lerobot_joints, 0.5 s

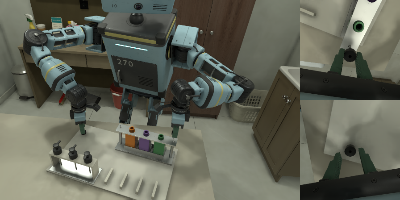R joints 118 29 -125 108 -93 58 -46, 430 -143 49, 0 0 -100, 83 56 0, 40. L joints 84 63 -59 119 83 -102 153, 419 317 181, 0 0 -100, -98 -19 0, 26. Torso joints 457. Base. Camera 1082 388 807, -78 -23 -58, -32 95 6
{"right_j1.pos": 118.4, "right_j2.pos": 28.7, "right_j3.pos": -125.4, "right_j4.pos": 108.5, "right_j5.pos": -92.8, "right_j6.pos": 58.1, "right_j7.pos": -45.7, "right_grip.pos": 36, "left_j1.pos": 83.8, "left_j2.pos": 62.8, "left_j3.pos": -59.3, "left_j4.pos": 118.9, "left_j5.pos": 82.6, "left_j6.pos": -101.6, "left_j7.pos": 153.3, "left_grip.pos": 23, "t1.pos": 457.5, "forward.pos": 0.0, "left.pos": 0.0, "turn_left.pos": 0.0}

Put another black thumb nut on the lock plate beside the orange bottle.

{"right_j1.pos": 115.8, "right_j2.pos": 27.9, "right_j3.pos": -126.1, "right_j4.pos": 106.8, "right_j5.pos": -95.1, "right_j6.pos": 56.6, "right_j7.pos": -45.1, "right_grip.pos": 36, "left_j1.pos": 83.7, "left_j2.pos": 62.8, "left_j3.pos": -59.3, "left_j4.pos": 118.9, "left_j5.pos": 82.6, "left_j6.pos": -101.6, "left_j7.pos": 153.3, "left_grip.pos": 0, "t1.pos": 457.5, "forward.pos": 0.0, "left.pos": 0.0, "turn_left.pos": 0.0}
